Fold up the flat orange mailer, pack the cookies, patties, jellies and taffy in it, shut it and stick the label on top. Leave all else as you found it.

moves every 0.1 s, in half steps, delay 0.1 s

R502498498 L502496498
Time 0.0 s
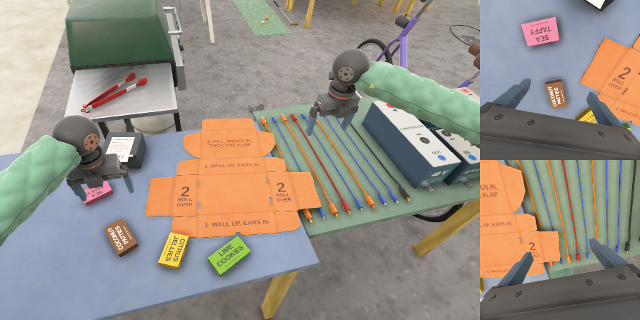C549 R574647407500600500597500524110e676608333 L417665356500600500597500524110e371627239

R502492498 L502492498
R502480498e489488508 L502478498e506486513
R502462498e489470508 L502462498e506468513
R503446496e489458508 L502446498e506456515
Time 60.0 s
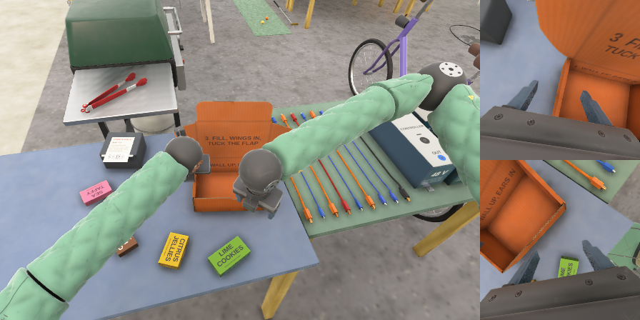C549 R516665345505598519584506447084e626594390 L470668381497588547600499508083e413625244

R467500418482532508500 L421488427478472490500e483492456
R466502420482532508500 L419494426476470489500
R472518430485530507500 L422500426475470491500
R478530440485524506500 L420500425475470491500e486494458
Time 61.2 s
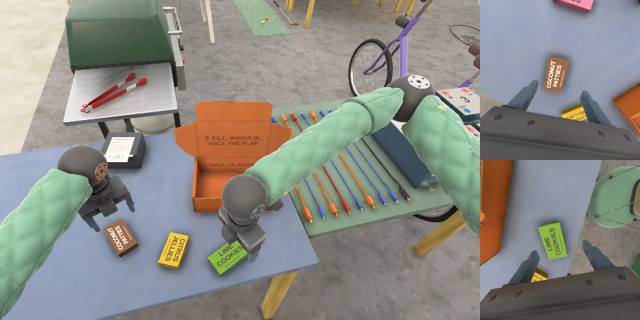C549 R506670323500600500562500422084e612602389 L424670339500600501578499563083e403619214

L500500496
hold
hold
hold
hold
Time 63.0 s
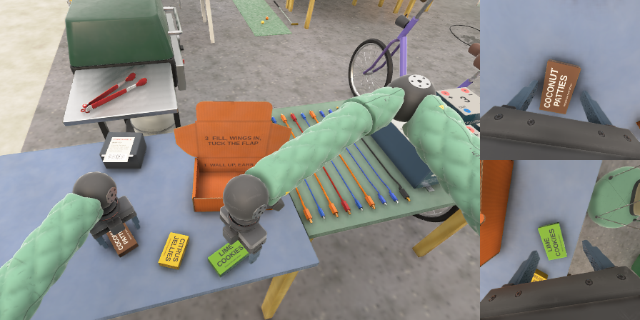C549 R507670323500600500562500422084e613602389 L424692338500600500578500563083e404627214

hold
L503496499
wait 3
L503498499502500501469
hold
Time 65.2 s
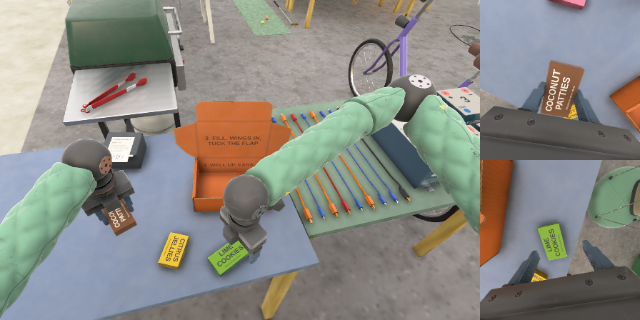C549 R507670323500600500562500422084e613603389 L429665342500600501581499559054e404616218

L599496561500526500500
L597500560502526501500
L597496560500526500500
L597498560500526500500e536504593
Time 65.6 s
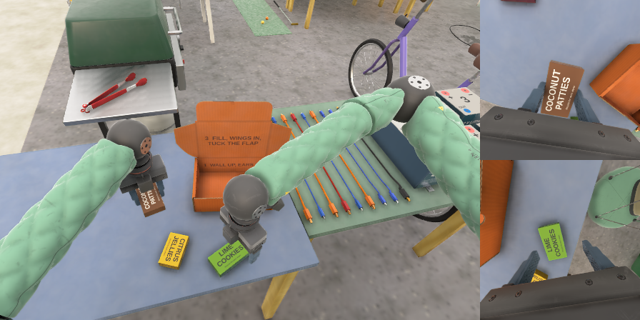C549 R507670323500600500562500422084e613603389 L448663354500600500590500543054e409616234

L601500562500526500500e542502594
L597498560502526501500e545502593
L597502560500526500500e549512593
L596492562501526498500e554504593
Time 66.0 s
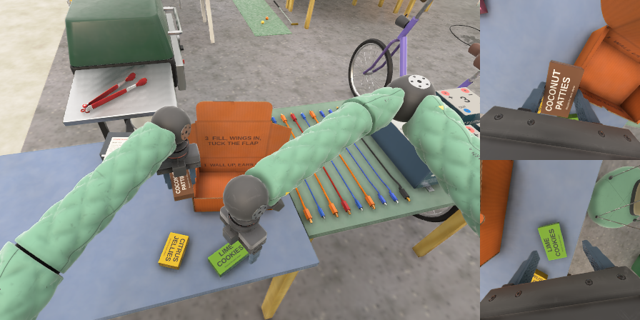C549 R507671322500600500562500422084e612603389 L468664367500600500597500526054e416616252

L598506558500526500500e555512587
L588514555502524501500e555518583
L565546540502516501500e541530559
Re499508502 L537582520501508498500e525550534
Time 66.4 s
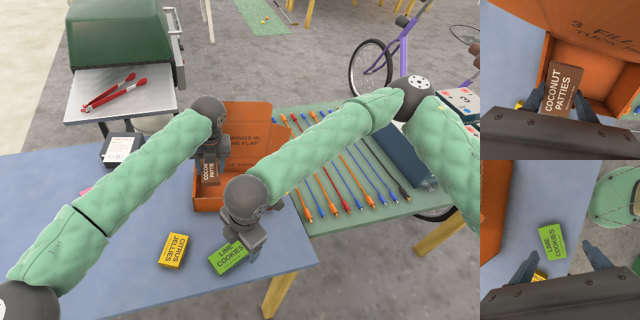C549 R507670323500600500562500422084e612602389 L487665379500600500600500508054e427616268

L511608504500504500500e514564517
L500598500
L500578496
L501548498
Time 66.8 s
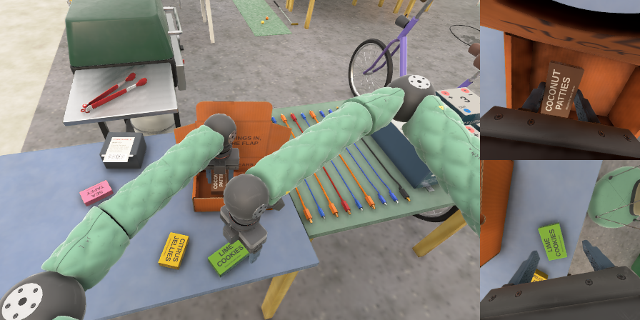C549 R507671323500600500562500422084e612602389 L492685382500600500600500503054e430625272

L501522498
L501506498
hold
hold
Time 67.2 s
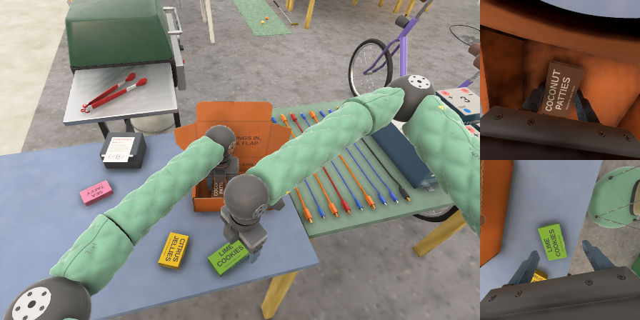C549 R507670323500600500562500422084e612602389 L492692382499600500600500503054e430629272

hold
hold
L499498497
L497498496
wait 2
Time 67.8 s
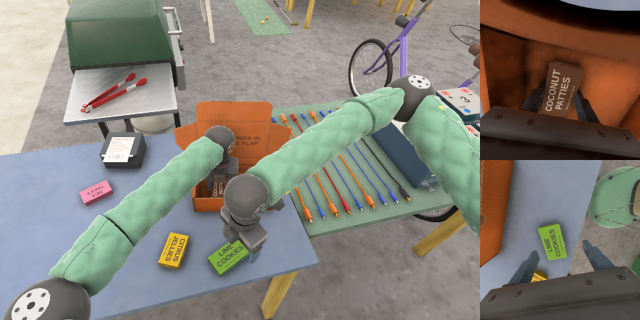C549 R507670323500600500562500422084e612602389 L491692382500600500600500503054e430629272

hold
R482532504e482520499 L501498498500500500524
R467566510
R467582507
R478572506 L499496497
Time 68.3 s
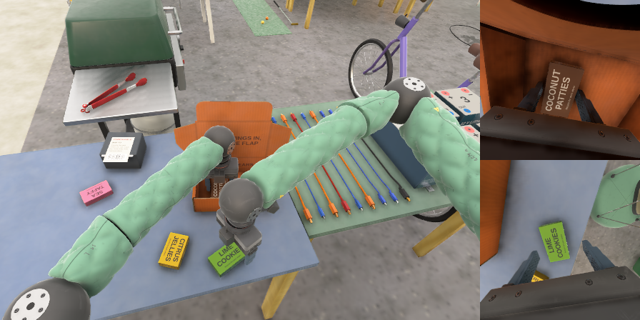C549 R504677324500600500562500422084e609605389 L491692382500600500600500504073e430629272

R490560501 L501488498
R498550499 L502474496
R502530496 L504442497
R501512498 L501416498e504464509
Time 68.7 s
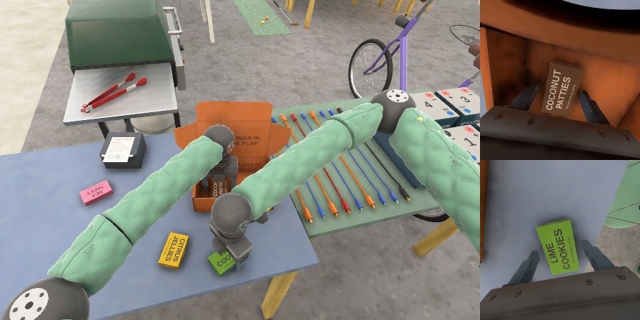C549 R501691325500600500562500422084e606614389 L491691382500600500600500503078e429628272

L500432500
hold
L501496498
hold
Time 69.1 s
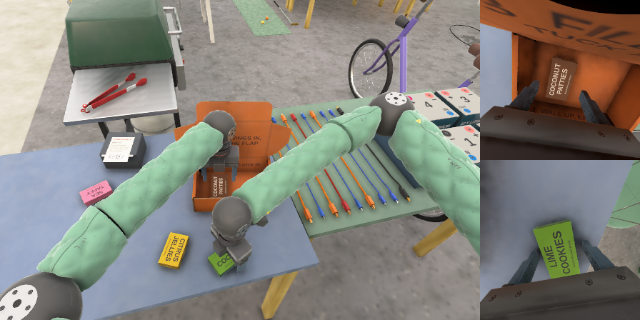C549 R501693325500600500562500422084e606615389 L491679382500600500600500503078e429622272

hold
hold
R502496496
hold
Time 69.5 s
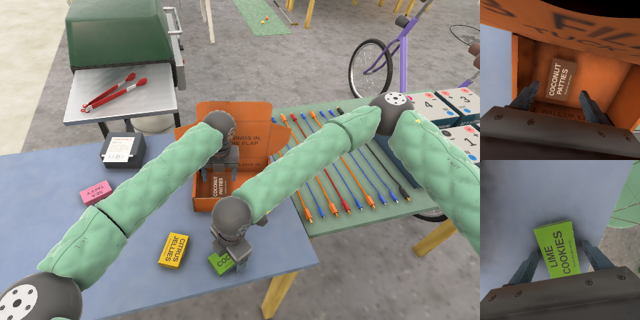C549 R501693325500600500562500422084e606615389 L491679382500600500600500503078e429622272

hold
hold
R499498497500500500471 L494456499500502500500
L483418498500506500500
R501498498 L451418494500514500500
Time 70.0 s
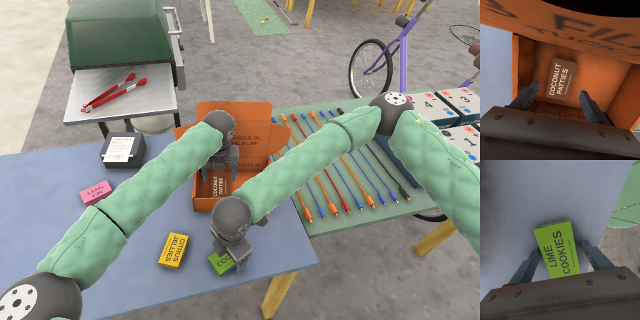C549 R500693325500600500562500422084e606615389 L491677382500600500600500503078e429621272

R501500498 L429454493500520500500e482484474
L442480493500516500500
hold
hold
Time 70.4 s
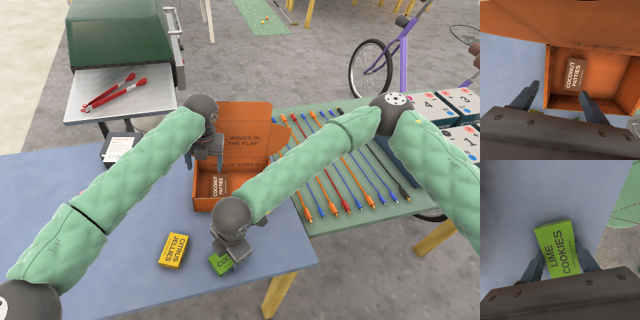C549 R500693324500600500562500422057e606615389 L479665381500600500600500492078e425616267

R503500499
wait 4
L503496499
hold
hold
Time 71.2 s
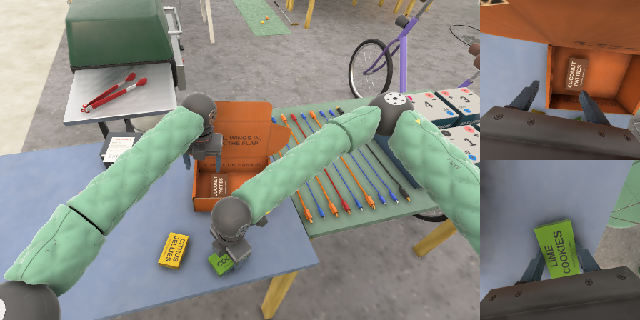C549 R500693324500600500562500422056e606615389 L479665381500600500600500492078e425616267

hold
R501456498 L459498496500512500500
R501412498e507454499 L416498495500524500500
R500384500 L389496490500530500500e479510468
R502388501500498500500 L390496488500532500500
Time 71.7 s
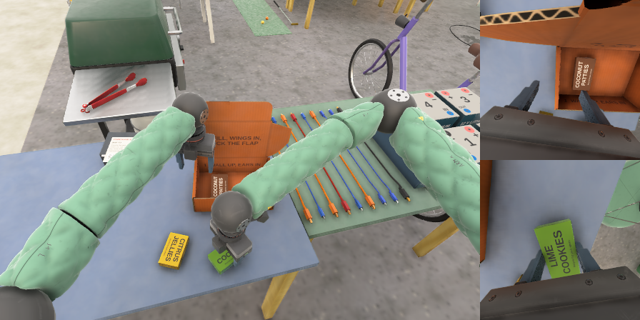C549 R500685325500600500562500422056e606610389 L471666381500600500599500484078e423616264

R505402523500488500500 L394494490502532501500
R514428549500476500500 L397502492500532500500
R519454570500468500500 L395498495500530500500
R522482576500464500500 L396496494499530502500
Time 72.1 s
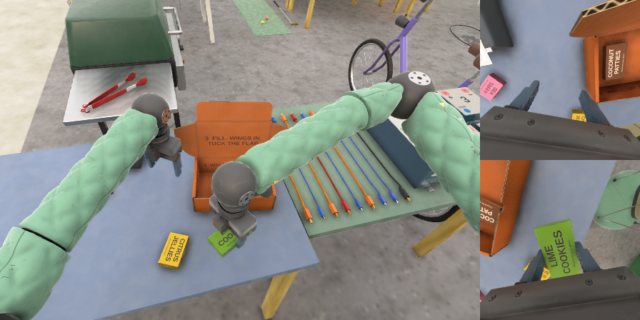C549 R501665330500600500569500427056e612599389 L448665379500600500592500461078e419617256

R521498578500464500500 L396496491501532503500
R520498579500462500500 L394496490502532501500
R521498578500462500500 L396496491500530500500
R522498580500462500500 L395496493499530502500
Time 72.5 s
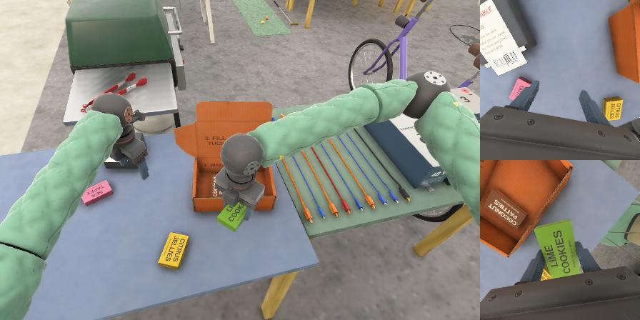C549 R505663346500600500585500447056e623601391 L426665378500600500581500442078e416618251

R522500580500462500500 L393496492501532503500
R522500580502464501500e518516501 L397500492502530501500e507488513
R521500578502462501500e529514502 L409514491500526500500
R523500579500462500500 L429524493501522503500
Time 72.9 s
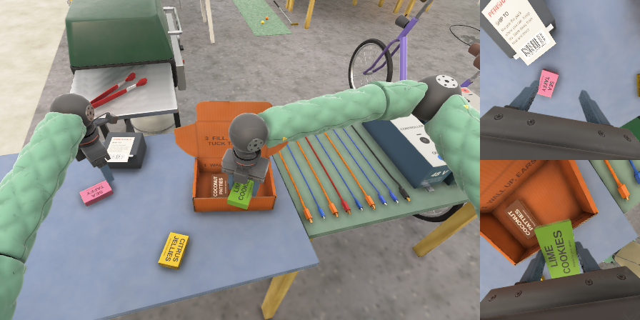C549 R509664362500600500596500472056e632603392 L404666376501600500567500425078e415617249

R523508579500462500500 L457526495501514503500
R521520575500466500500 L482508499
R515554552502476501500 L500500500500502500500
R509584525502486501500
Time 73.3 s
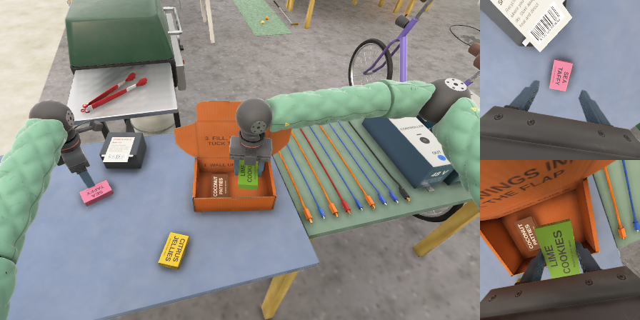C549 R513666379500600499600500498056e639606392 L393670375500600500558500419078e415618249

R505600507e489552503
R502596501e483550502
R501574498e482542504 L501496498
R501546498e484530500
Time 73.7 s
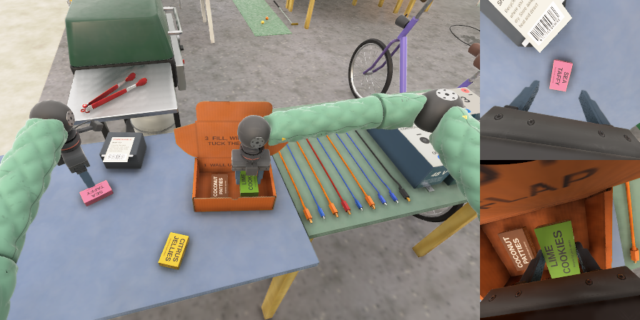C549 R514685382500600500600500505056e640615393 L394670376500600500558500418078e415617249

R501520498
hold
R501498498
hold
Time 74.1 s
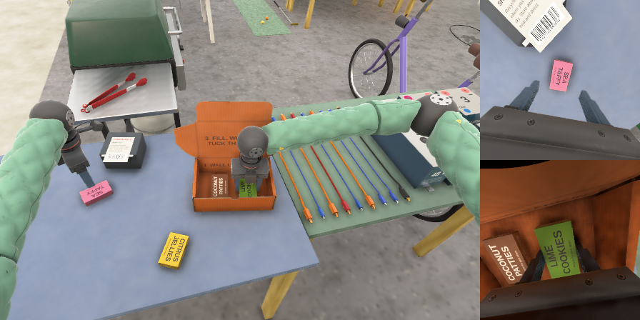C549 R514692382500600500600500504057e639618393 L394670376500600500558500418078e415618249

hold
R501498498500500500527
hold
hold
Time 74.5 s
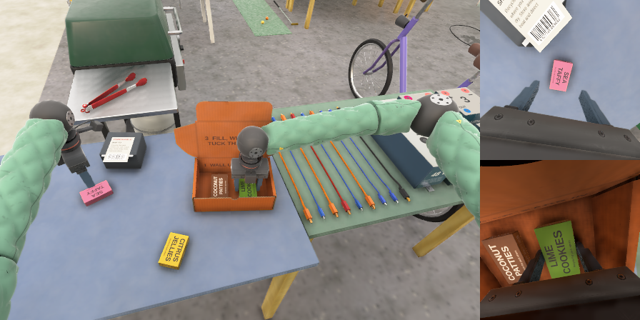C549 R514692382500600500600500504071e639618393 L393670376500600500558500418078e415618250

hold
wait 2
R503494499
R503490499
R501478498
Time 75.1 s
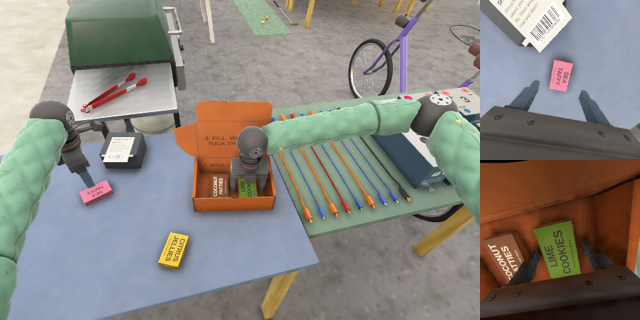C549 R514692382500600500600500504083e639618393 L393670376500600500558500418078e415618249

R501444498
R501410498
R498394495
R489396487500502500500
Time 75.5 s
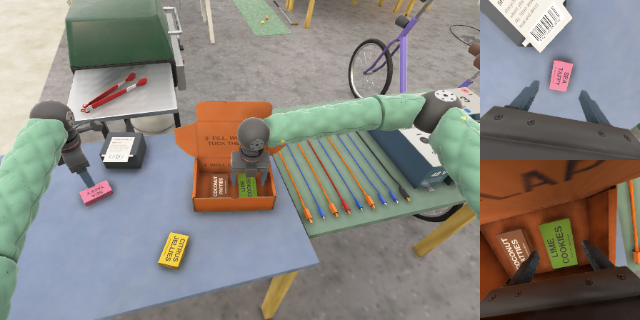C549 R514682382500600500600500504083e640614393 L393670376500600500558500418078e415618249

R467424464500506500500e449466497
R445454442500508500500
R433480427500508500500
R429492425500510500500
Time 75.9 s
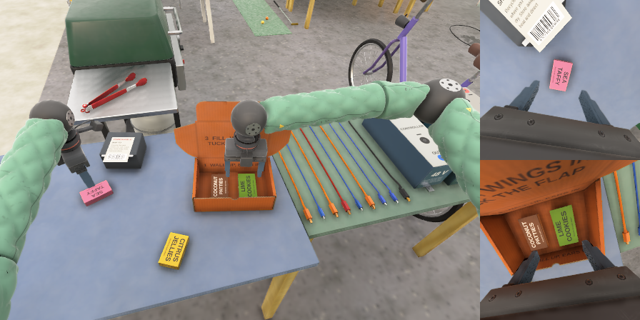C549 R508666375500600500600500501083e633605392 L394670375500600500558500418078e415618249

R429498422500510500500
R429498420500510500500
R429496420500510500500e400498482
R429496422500512500500
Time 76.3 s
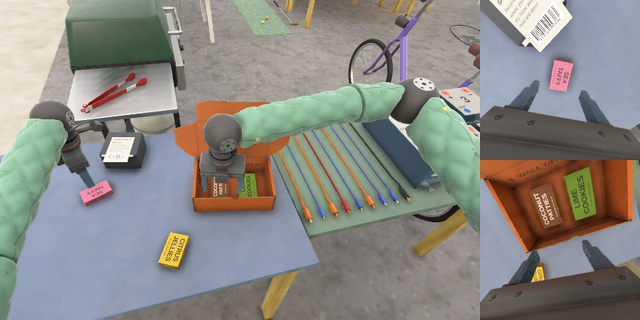C549 R493665360500600500600500494083e615605390 L393670376500600500558500418078e415618250

R429496425499512502500
R430500423499510502500
R432498424499510502500
R431500421500510500500
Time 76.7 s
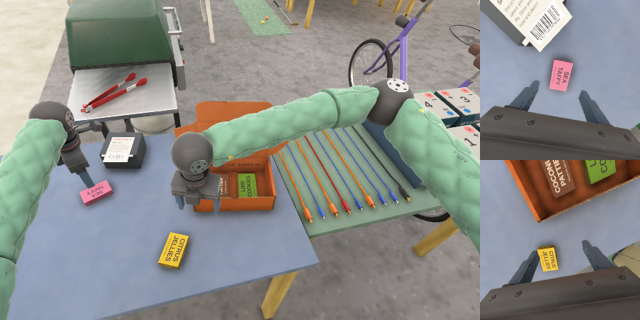C549 R477666344500600500599500486083e597604386 L393670375500600500558500418078e415618250

R439514432500508500500
R450528445502506501500
R472524469501504503500
R490510485499502502500
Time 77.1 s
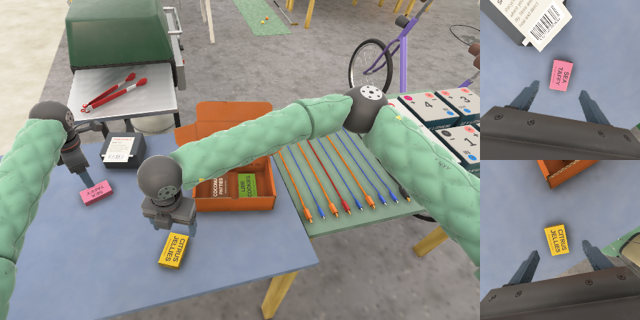C549 R464669330501600500598499480083e580605379 L393670375500600500558500418078e415618250

hold
hold
hold
hold
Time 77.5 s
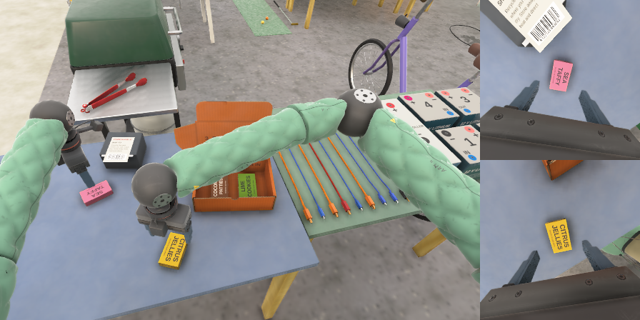C549 R463670329500600500598500479083e578606379 L394670376500600500558500418078e415617250

R501534498e490522497
R499570497
R499582497
R501568498
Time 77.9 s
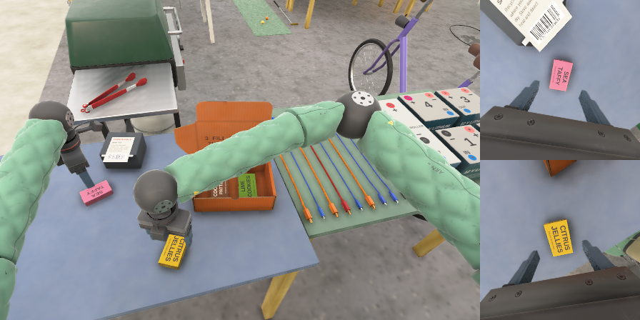C549 R462678328500600500598500479083e577609378 L393670375500600500558500418078e415618250

R501556498
R501548498
R503530499
R503510499
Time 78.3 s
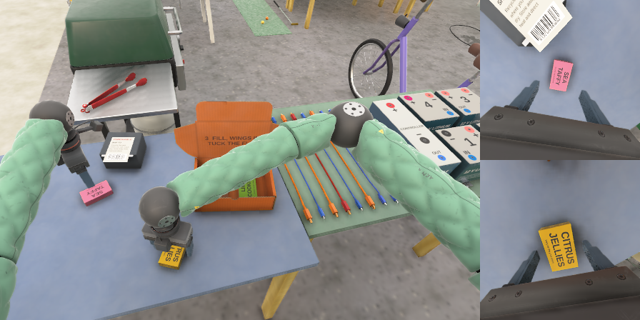C549 R462691328500600500598500479083e576616378 L393670376500600500558500418078e415618250

hold
hold
R503498499502500501469
hold
R503500499
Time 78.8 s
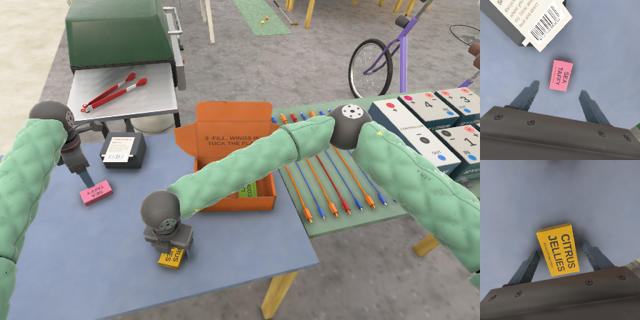C549 R462693328500600500598500479082e576617378 L393670375500600500558500418078e415618250

hold
hold
R503454499
R503408499
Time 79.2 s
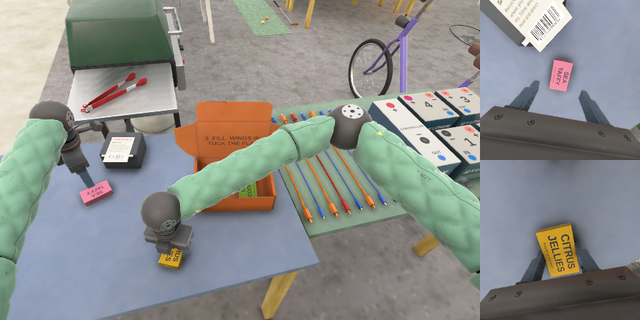C549 R462693328500600500598500479054e576617378 L393670375500600500558500418078e415618250

R502378501
R509386505
R528398524498498499500
R549426547498494499500
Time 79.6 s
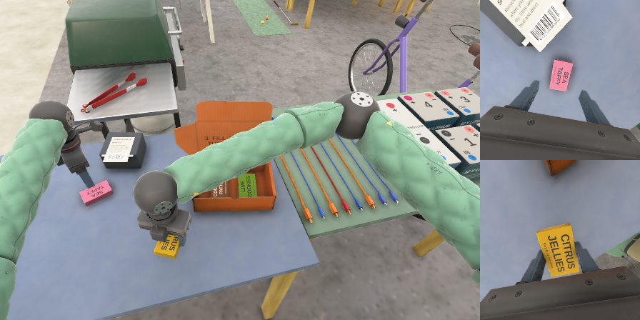C549 R463670329500600501598500479054e580604379 L393670375500600500558500418078e415618250

R568462567500490500500e571492529
R579482580500490500500e585500533
R583496582500490500500e587512532
R579500580500488500500e588514527
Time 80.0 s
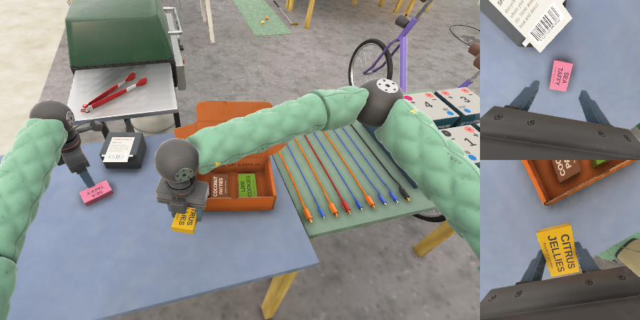C549 R475663341500600500599500485054e594602384 L393670376500600500558500418078e415618250

R581500581500488500500
R582500579500490500500
R581498581500490500500
R581498581500488500500
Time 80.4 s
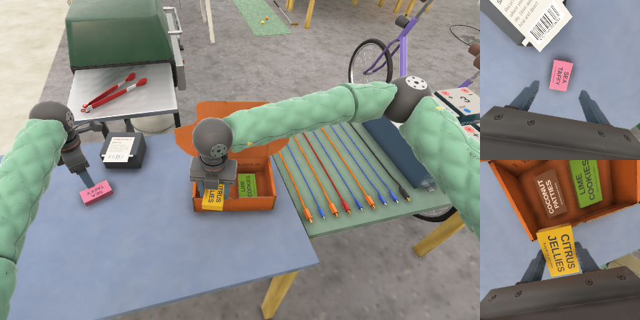C549 R491664358499600500600501493054e614603390 L393670375500600500558500418078e415618249

R583500582501488498500e586510510
R580504578501490498500
R569524570500492500500
R556552556500492500500
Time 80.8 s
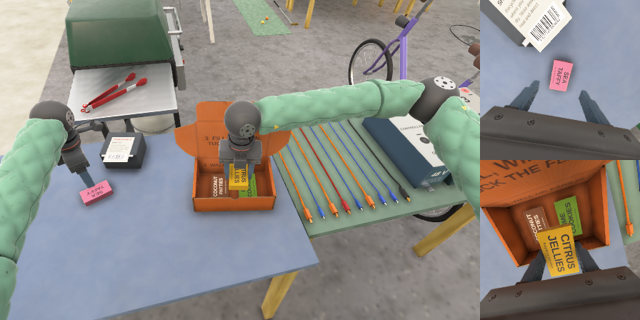C549 R507664375500600500600500501054e633605392 L393670376500600500558500418078e415618249

R534580534
R514592512
R501580498e487540502
R499550497
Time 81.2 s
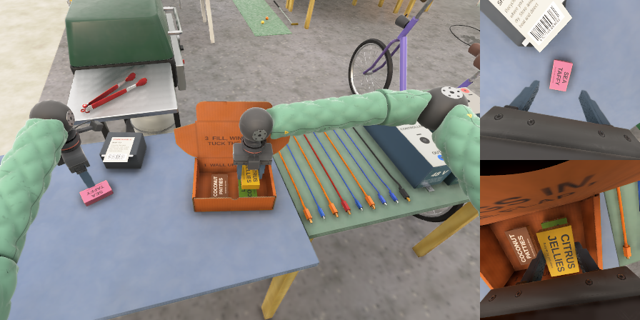C549 R515679383500600500600500505054e641613393 L393670376500600500558500418078e415618249

R499522497
R502508496
hold
hold
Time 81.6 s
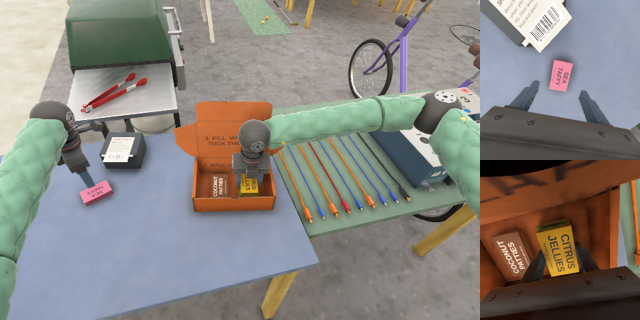C549 R515687383500600500600500504054e641616393 L394670376500600500558500418078e415617249

hold
hold
R501498498500500500526 L502534496500496500500
L505570496500494500500
R500496500 L503586495
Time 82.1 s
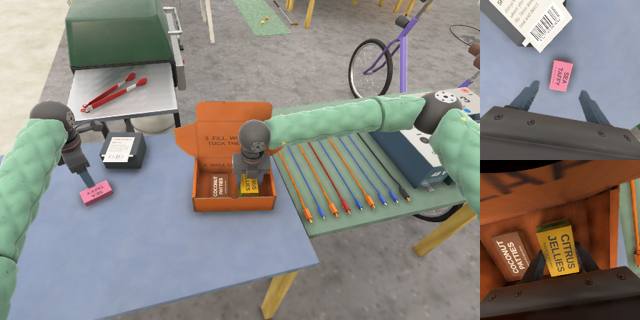C549 R515687383500600500600500504054e640616393 L394672376500600500559500419078e415618249

R500494500 L502570496500498500500e512538520
R501488498 L501556498
R504476497 L503546499
R503440499 L503528499
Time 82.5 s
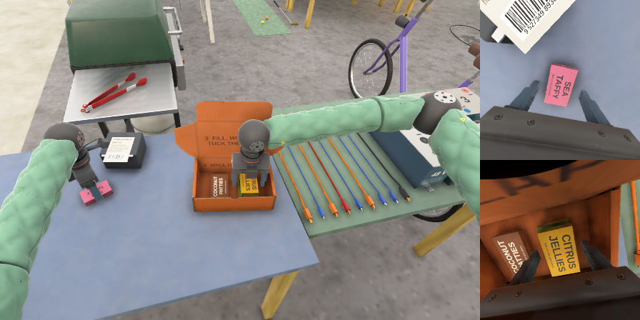C549 R515686383500600500600500504080e640616393 L394688375500600500560500420078e415626249

R503412499 L502510496
R501428498e494470499
R502470496
L502496501
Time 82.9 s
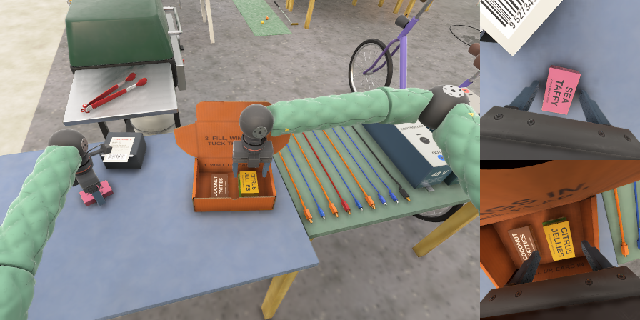C549 R515673383500600500600500504080e641610392 L394693375500600500560500420078e415628249

hold
hold
hold
hold
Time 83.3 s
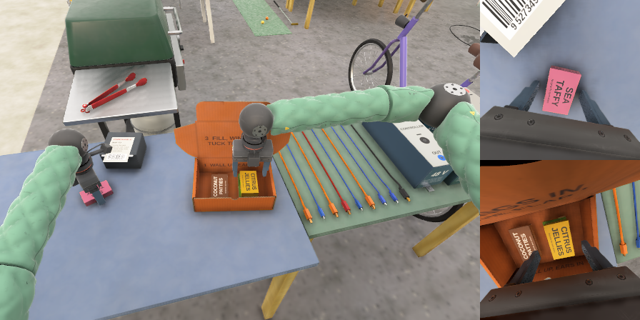C549 R515673383500600500600500504080e641609392 L394693375500600500560500420078e416628250

L502496496
L502496496
hold
hold
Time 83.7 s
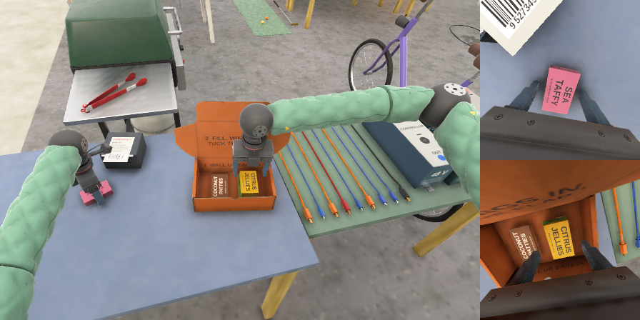C549 R515673383500600500600500504080e641609392 L394693375500600500560500420078e416628249

R530464498 L501498498500500500469
R560436499
R590438499 L504496497
R599464497 L504496497
